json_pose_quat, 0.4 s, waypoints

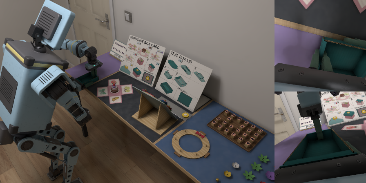R 430 84 813, 100 3 -1, 3 -100 0, 101. L 498 84 821, 0 0 -100, -100 -2 0, 9. Base. Camera -290 -1365 1917, 51 60 -62, 75 -66 -3
{"right": {"position": [0.430, 0.084, 0.813], "rotation": [0.010, -0.711, -0.010, -0.703], "gripper": 0.101}, "left": {"position": [0.498, 0.084, 0.821], "rotation": [0.001, -0.715, 0.699, -0.001], "gripper": 0.009}, "base": [0.000, 0.000, 0.000]}

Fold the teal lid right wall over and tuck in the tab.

{"right": {"position": [0.429, 0.085, 0.813], "rotation": [0.012, -0.706, -0.010, -0.708], "gripper": 0.097}, "left": {"position": [0.498, 0.084, 0.817], "rotation": [0.001, -0.714, 0.700, 0.002], "gripper": 0.007}}
